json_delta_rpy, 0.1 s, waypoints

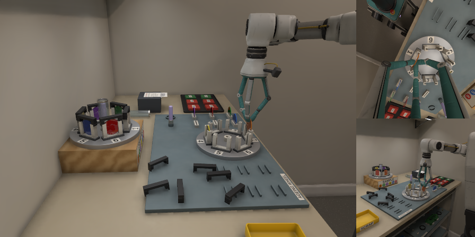R 425 -194 109, 0 1 -100, 100 1 0, 0, tips 0 -7 198, 4 3 199, -4 3 199. Base. Camera 679 570 414, -2 -93 -37, -100 2 0

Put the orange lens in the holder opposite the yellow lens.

{"arm": {"position": {"x": 0.5, "y": 0.2, "z": -24.0}, "rotation": {"roll": 0.1, "pitch": -0.2, "yaw": 0.6}, "grip": 0.15, "thumb": {"thumb_x": 0.0, "thumb_y": 19.3, "thumb_z": -8.0}, "index": {"index_x": -23.1, "index_y": -14.9, "index_z": -12.4}, "middle": {"middle_x": 23.7, "middle_y": -14.7, "middle_z": -12.4}}, "base": {"forward": 0.0, "left": 0.4, "turn_left": 0.0}}
